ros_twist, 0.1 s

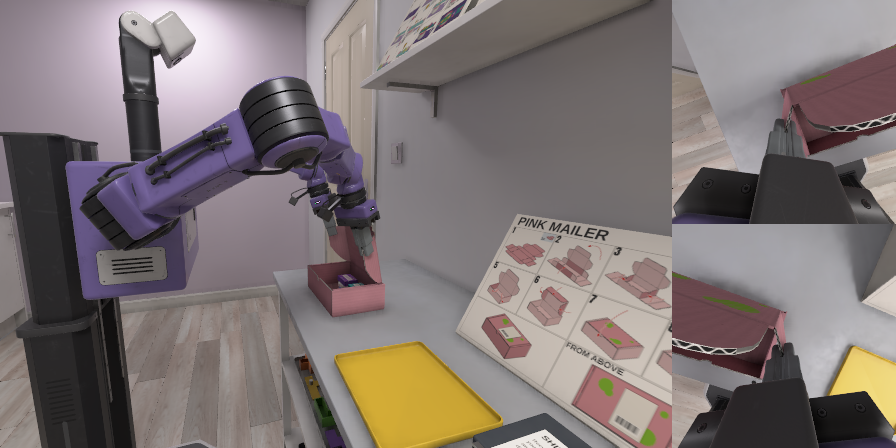R 529 -110 170, 31 7 -95, 51 -86 10, 3. L 526 145 171, 31 -7 -95, -50 -86 -10, 2. Base. Camera 212 -817 362, 32 93 -16, 95 -32 0

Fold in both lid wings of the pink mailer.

right_twist: {linear: {x: -0.027, y: 0.028, z: -0.017}, angular: {x: 0.17, y: -0.15, z: -0.69}}
right_gripper: {position: 0.005}
left_twist: {linear: {x: -0.025, y: -0.026, z: -0.017}, angular: {x: -0.16, y: -0.19, z: 0.65}}
left_gripper: {position: 0.004}
cmd_vel: {linear: {x: 0.000, y: 0.000}, angular: {z: 0.00}}
